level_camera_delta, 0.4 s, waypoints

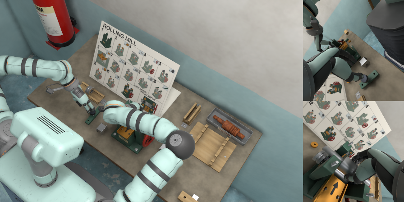R -83 1196 625, 4 100 -4, 63 1 77, 35, tips 12 15 104, 20 62 105, 5 62 105. L -295 1202 673, 0 100 0, -81 0 59, 36, tips 13 -15 105, 18 -63 105, 3 -64 105. Base. Camera 1335, -1 86 51, 100 1 0

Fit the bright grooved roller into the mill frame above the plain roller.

R499509499500500500485t507545478i497470488m500484494 L500500499500500500501t500500500i500499500m500500500 B500500500
